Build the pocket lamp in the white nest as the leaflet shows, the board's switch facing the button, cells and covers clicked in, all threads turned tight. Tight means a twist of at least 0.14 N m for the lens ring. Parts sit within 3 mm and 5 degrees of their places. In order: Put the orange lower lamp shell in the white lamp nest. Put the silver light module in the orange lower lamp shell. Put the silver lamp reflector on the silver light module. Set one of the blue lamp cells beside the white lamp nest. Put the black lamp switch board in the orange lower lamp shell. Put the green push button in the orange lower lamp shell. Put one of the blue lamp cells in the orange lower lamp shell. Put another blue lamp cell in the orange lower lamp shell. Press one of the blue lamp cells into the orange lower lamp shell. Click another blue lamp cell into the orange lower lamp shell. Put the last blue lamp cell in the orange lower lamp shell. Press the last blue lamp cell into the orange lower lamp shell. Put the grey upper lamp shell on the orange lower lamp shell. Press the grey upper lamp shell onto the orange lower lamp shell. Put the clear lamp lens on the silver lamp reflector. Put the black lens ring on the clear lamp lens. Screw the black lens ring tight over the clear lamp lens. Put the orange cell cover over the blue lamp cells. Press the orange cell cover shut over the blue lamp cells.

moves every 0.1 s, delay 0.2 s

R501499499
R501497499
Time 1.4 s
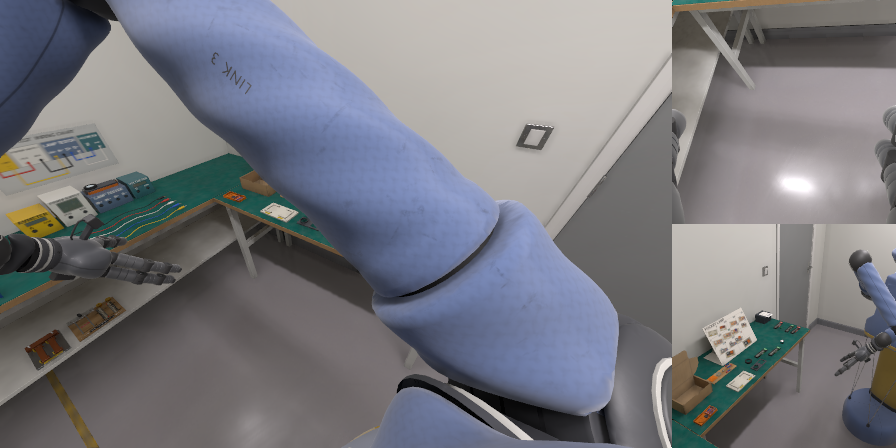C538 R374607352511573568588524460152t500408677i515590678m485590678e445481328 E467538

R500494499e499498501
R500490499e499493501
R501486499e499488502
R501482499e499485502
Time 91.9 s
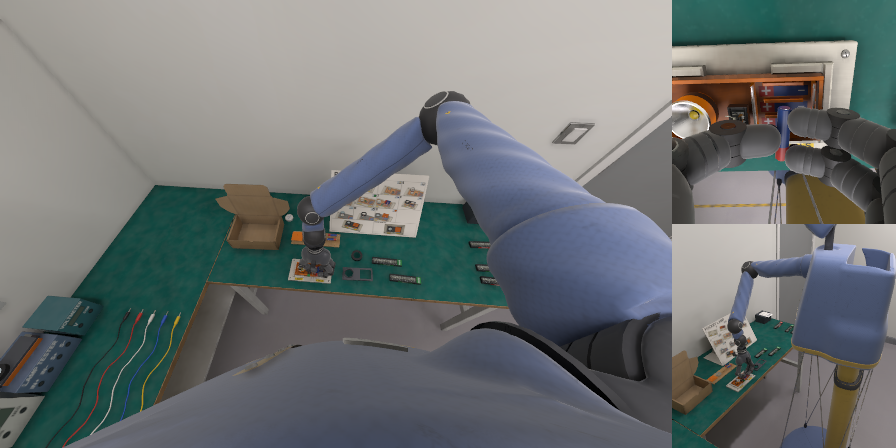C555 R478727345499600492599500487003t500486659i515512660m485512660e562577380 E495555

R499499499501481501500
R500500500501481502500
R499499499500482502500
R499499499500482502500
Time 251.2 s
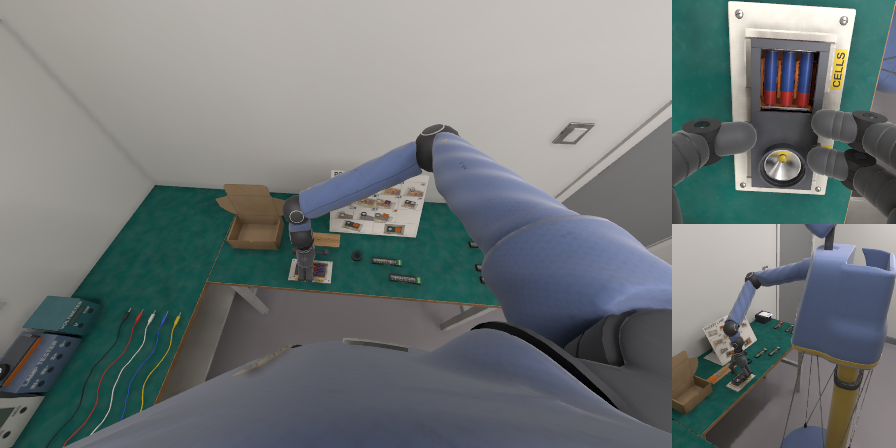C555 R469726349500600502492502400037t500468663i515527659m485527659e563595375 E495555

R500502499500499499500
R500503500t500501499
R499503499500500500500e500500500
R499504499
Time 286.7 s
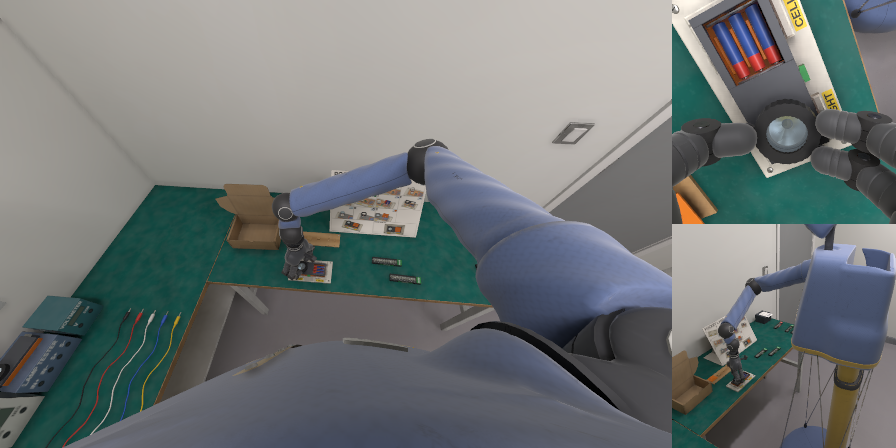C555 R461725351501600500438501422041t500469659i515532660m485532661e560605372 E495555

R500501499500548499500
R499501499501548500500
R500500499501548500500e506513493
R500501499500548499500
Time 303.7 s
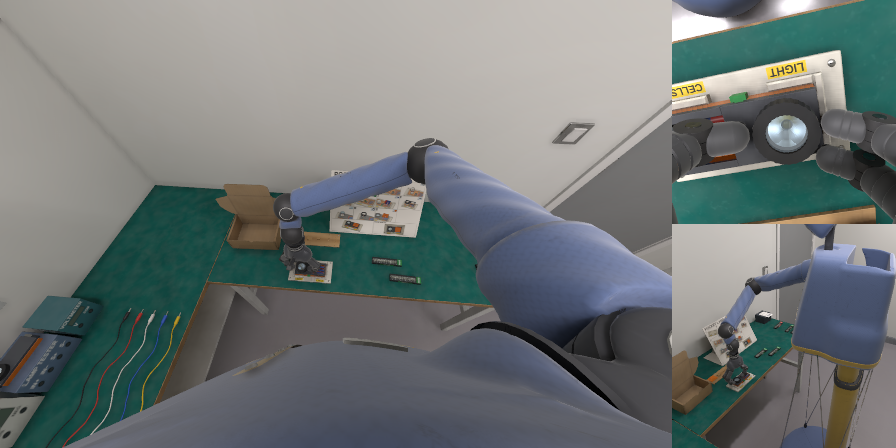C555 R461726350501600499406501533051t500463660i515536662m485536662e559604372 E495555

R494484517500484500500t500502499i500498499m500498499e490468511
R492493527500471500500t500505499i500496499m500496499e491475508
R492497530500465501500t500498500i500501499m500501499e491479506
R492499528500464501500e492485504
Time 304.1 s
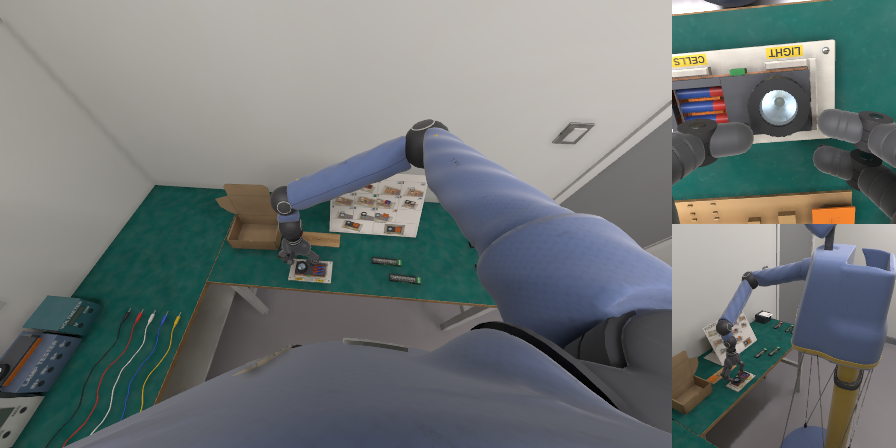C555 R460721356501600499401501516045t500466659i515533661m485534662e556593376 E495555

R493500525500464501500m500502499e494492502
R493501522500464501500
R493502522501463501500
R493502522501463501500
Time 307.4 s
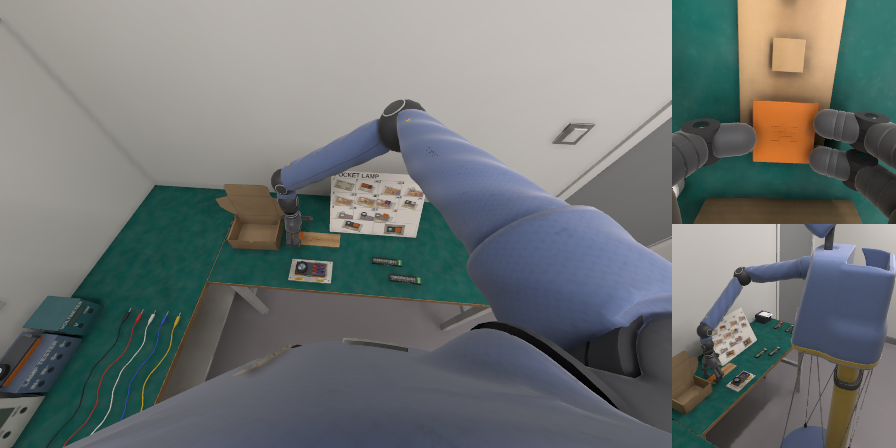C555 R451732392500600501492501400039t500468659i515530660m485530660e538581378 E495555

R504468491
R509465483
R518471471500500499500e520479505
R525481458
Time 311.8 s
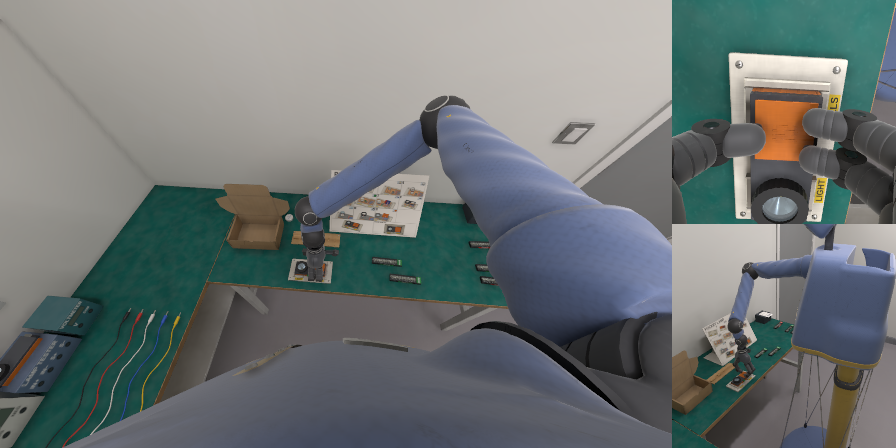C555 R479726349500600500492500400024t500475659i515522660m485522660e563580379 E495555

R499502498
R499503499e498500500
R500504499
R500505499
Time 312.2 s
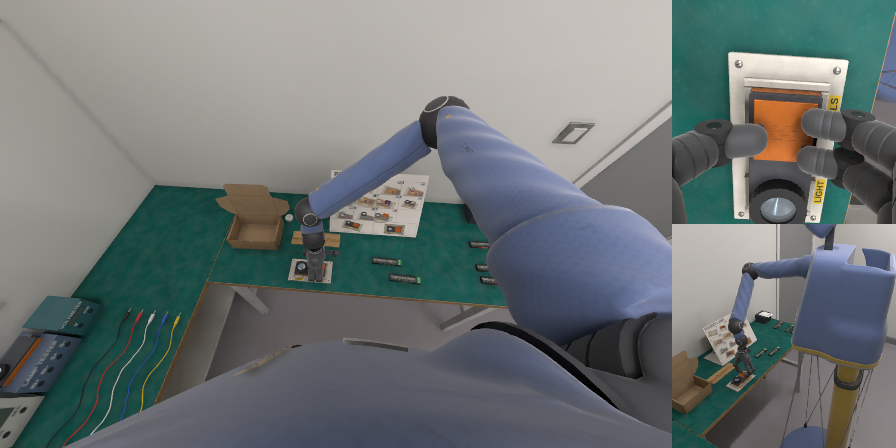C555 R479726349500600501493501400022t500477658i515521660m485521660e563580379 E495555

R500507499i500501501
R500509500
R500510499
R500512499t500500502i500501502m500501502
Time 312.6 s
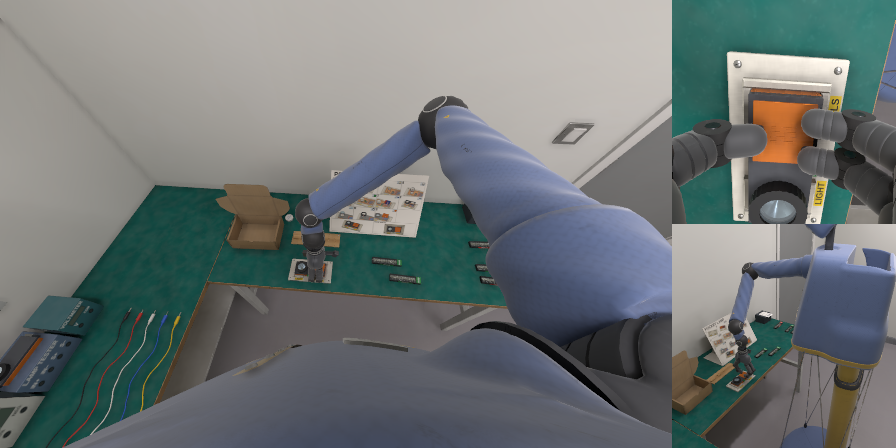C555 R478727349500600501493501400023t500476657i515522659m485521659e562580380 E495555

R500514499t500502500i500500501m500500501
R500515499t500506499i500496500m500496500
R500517499t500511496i500492498m500492498
R500519500t500516494i500488497m500488497
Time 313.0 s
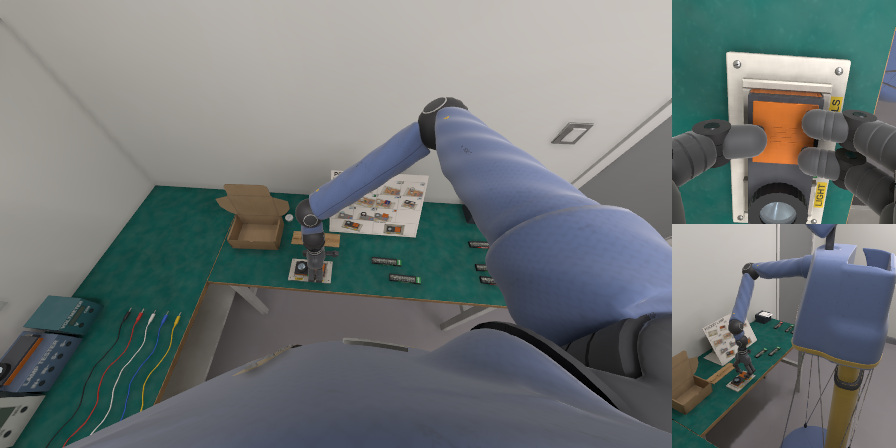C555 R478728350500600501493501400023t500476656i515522658m485522658e562581380 E495555

Rt500512496
Rt500505501i500493502m500494502
Rt500498504i500499505m500500505
Rt500493506i500503506m500503506
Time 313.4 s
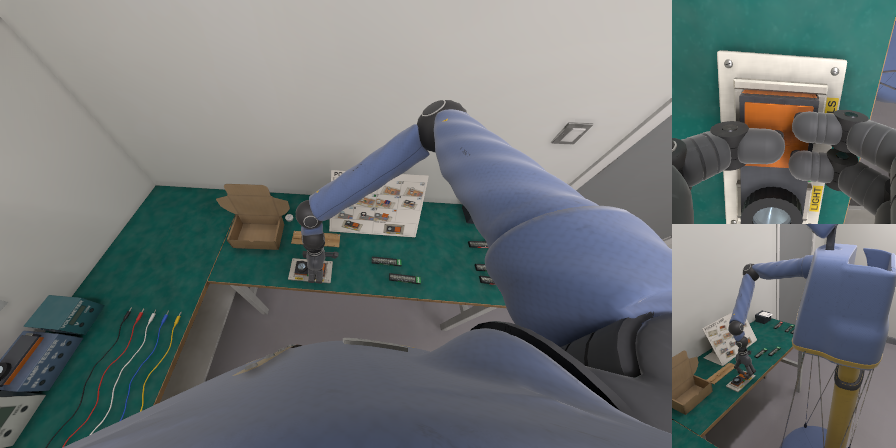C555 R478730349500600500493500400000t500491650i515513651m485513651e562582380 E495555

R501512503t500490507i500506507m500506507
R501508503t500489508i500507508m500507508
R501504503t500489508i500508508m500508508
R501500501t500490506
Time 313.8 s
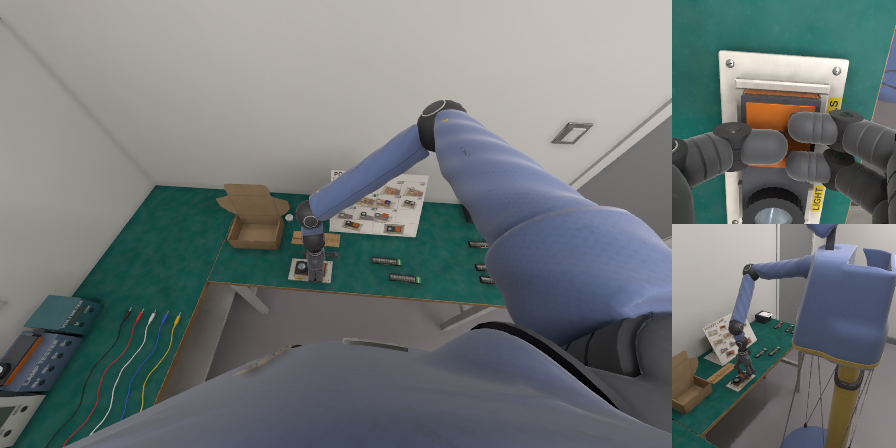C555 R478729349500600500493500400000t500490651i515512652m485513652e562582380 E495555

R500497500t500492505i500507505m500506505
R500493499
R500490498t500496502m500504502
R500492498501500500500t500497501i500503501m500503501
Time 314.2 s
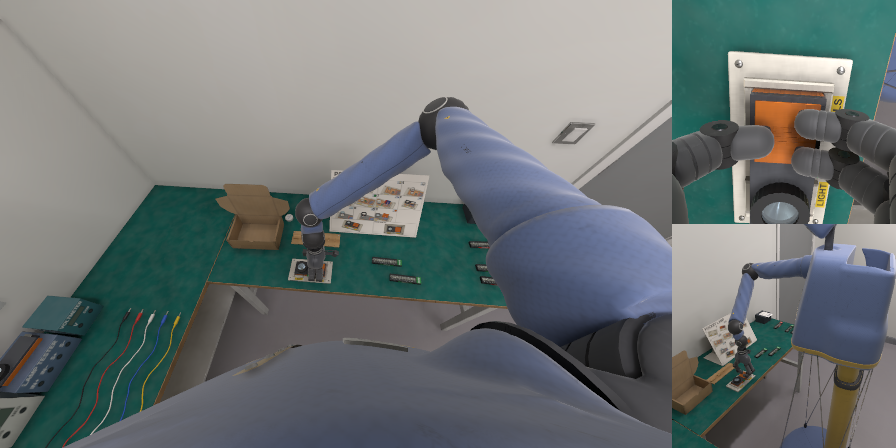C555 R478727349500600501493501400015t500480657i515518658m485518658e562580379 E495555

R499497498
hold
hold
R502491498502500505500t500496500i500504500m500504500
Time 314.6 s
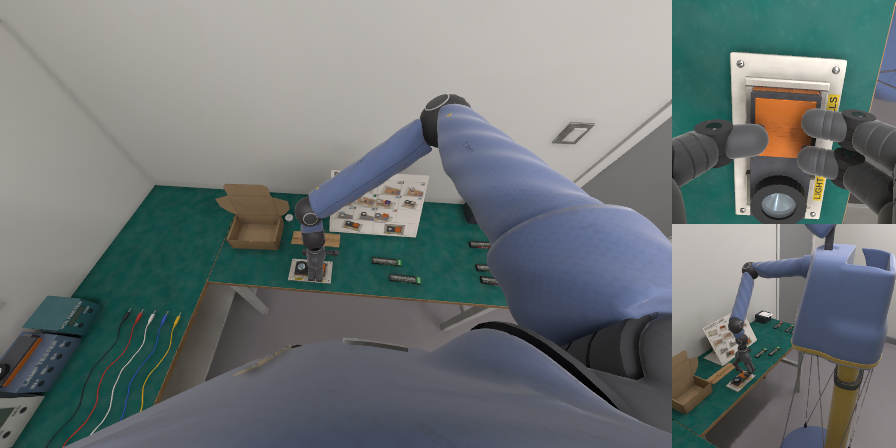C555 R479725349500600501493501400022t500477658i515522660m485521660e563579379 E495555

R505483496504500510500t500488501i500512501m500512501e538488499
R507481495505500515500t500485507i500518510m500519510e549485496
R506482494506499518500t500486510m500515510e563496489
R506483494507499520500e577507481
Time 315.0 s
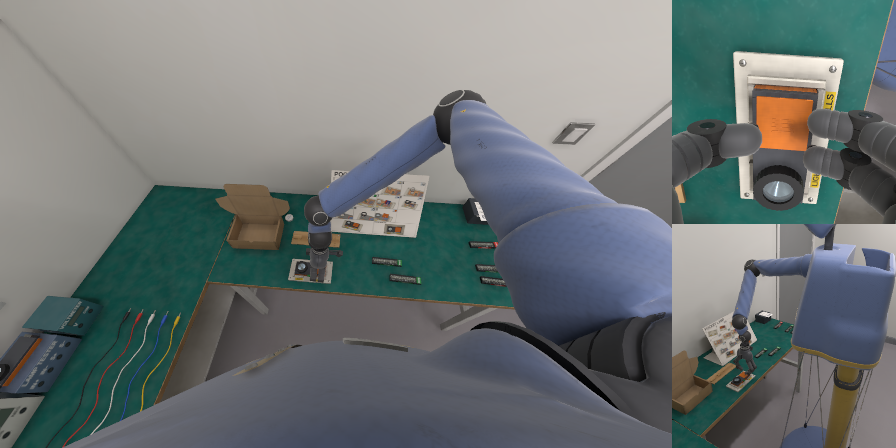C555 R480721348490599505492504400037t500470659i515529661m485529661e571577379 E495555

R506484495507500521500
R505484496507500520500
R505484495507500520500
R505483496507500521500
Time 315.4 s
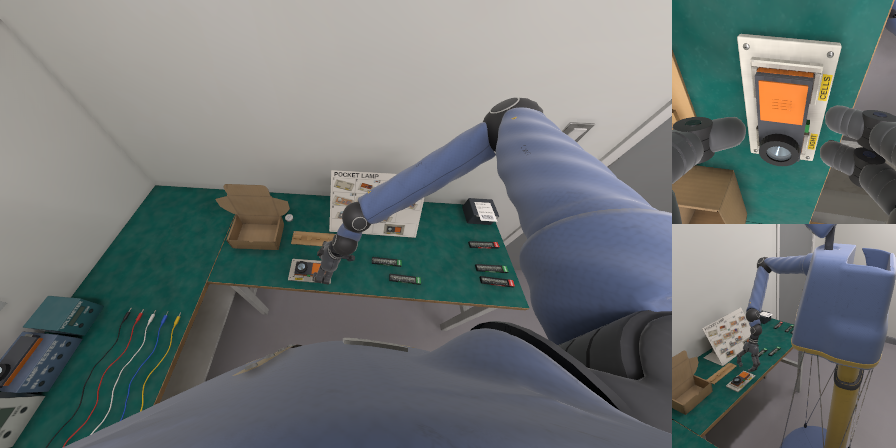C555 R481714346466593514491511401060t500459668i515541670m485541670e599578372 E495555

R506481496508500520500t500499500e569524453
R507482496507500518500e555520457
R504489497505500511500
R501496499502500505500
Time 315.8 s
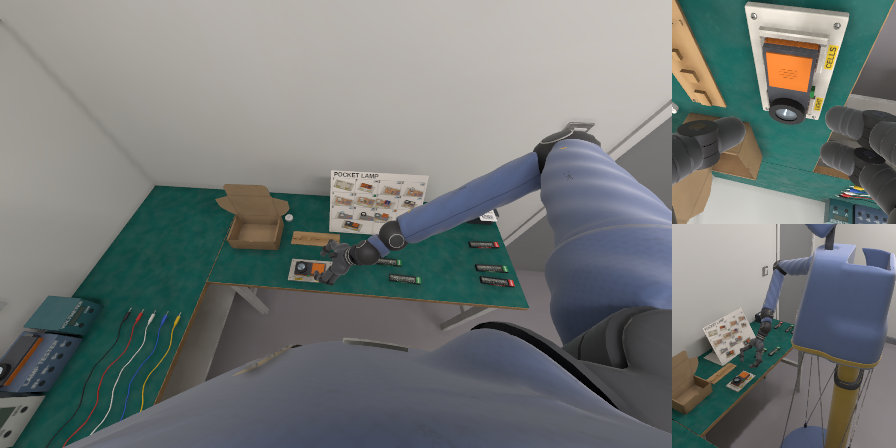C555 R483706345439576523486518403060t500458669i515541670m485541670e628587356 E495555

hold
hold
R499500499
hold
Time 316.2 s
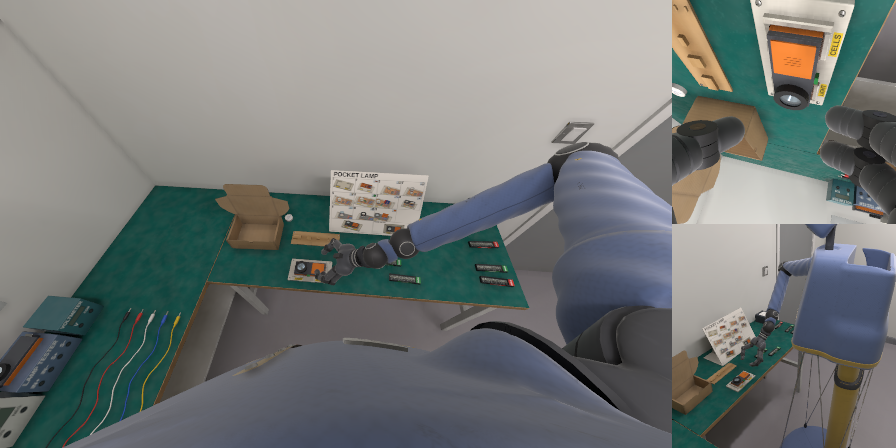C555 R484704345434571525485520403061t500458669i515541670m485541670e636590350 E495555

hold
hold
hold
hold
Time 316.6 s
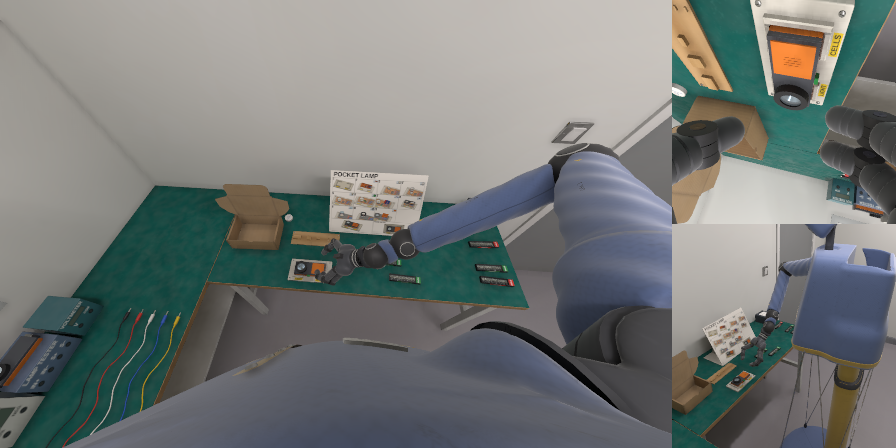C555 R484704345434571525485520403061t500458669i515541670m485541670e636590349 E495555

hold
hold
hold
hold
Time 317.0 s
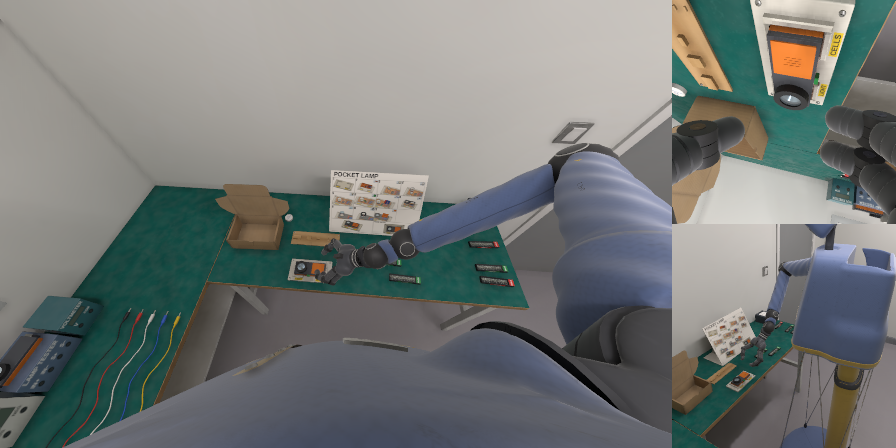C555 R484704345434571525485520403061t500458669i515541670m485541670e636591349 E495555

hold
hold
hold
hold
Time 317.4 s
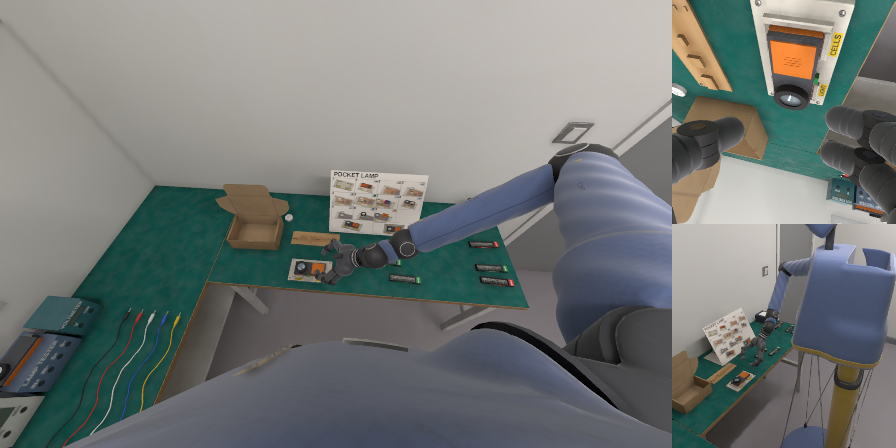C555 R484704345434571525485520403061t500458669i515541670m485541670e636591349 E495555

done
